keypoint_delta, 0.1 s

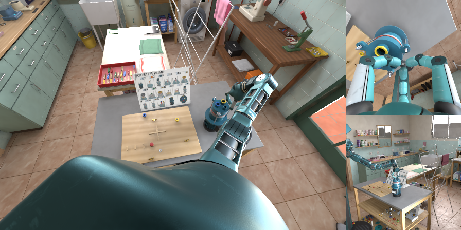R 340 613 458, -1 100 -1, 48 -1 -88, 14, tips 0 -15 136, 13 8 136, -14 8 136. Base. Head 34 57. Camera 900, 0 84 54, 100 0 0

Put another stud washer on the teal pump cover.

R515505511509500491493500514t500503498i496497497m504498498 B500500500
